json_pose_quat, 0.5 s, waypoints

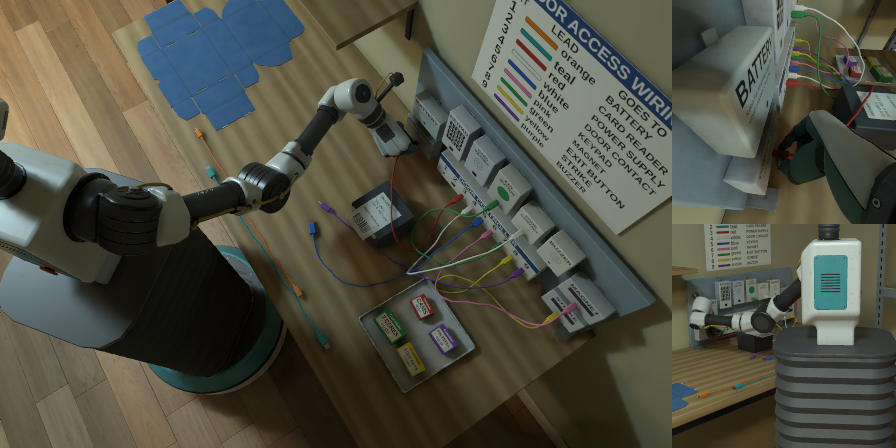R 525 -573 59, 42 -38 -83, -74 -67 -7, 0, tips 12 38 122, 16 59 126, 7 45 63, -10 43 56, -22 42 51. Base. Camera -153 -658 1216, 32 16 -93, 33 -94 -5
{"arm": {"position": [0.525, -0.573, 0.059], "rotation": [0.090, 0.869, -0.397, 0.281], "gripper": 0.000, "thumb": [0.012, 0.038, 0.122], "index": [0.016, 0.059, 0.126], "middle": [0.007, 0.045, 0.063], "ring": [-0.010, 0.043, 0.056], "little": [-0.022, 0.042, 0.051]}, "base": [0.000, 0.000, 0.000]}

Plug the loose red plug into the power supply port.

{"arm": {"position": [0.521, -0.572, 0.058], "rotation": [0.089, 0.870, -0.394, 0.284], "thumb": [0.018, 0.061, 0.112], "index": [0.021, 0.030, 0.112], "middle": [0.006, 0.045, 0.063], "ring": [-0.010, 0.044, 0.055], "little": [-0.021, 0.042, 0.051]}}
